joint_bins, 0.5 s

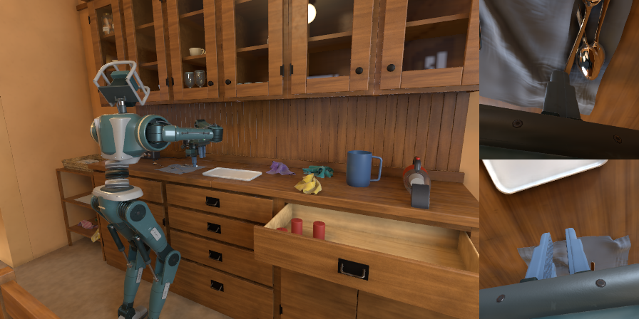R joints 84 30 -79 93 -95 97 149, 486 -117 290, 0 0 -100, -100 -4 0, 18. L joints 89 7 -102 66 93 -78 -29, 529 3 204, 1 0 -100, 100 2 1, 0. Torso joints 435. Base. Camera -770 -1289 599, 80 56 -20, 57 -82 -3

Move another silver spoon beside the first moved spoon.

128 128 128 128 128 128 128 42 128 129 128 130 128 128 129 0 128 128 128 128
